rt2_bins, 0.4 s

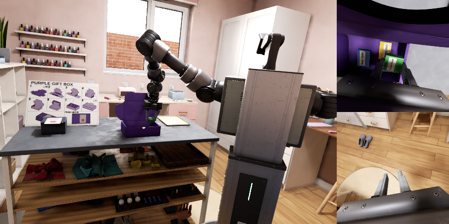R 471 -228 750, 54 -19 -82, -33 -94 1, 26. L 148 606 894, 11 9 -99, 62 -78 0, 43. Base. Camera -996 120 1238, 93 30 -23, 33 -94 9

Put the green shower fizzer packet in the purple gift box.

0 128 128 128 128 128 128 194 95 189 120 141 112 139 179 128 128 128
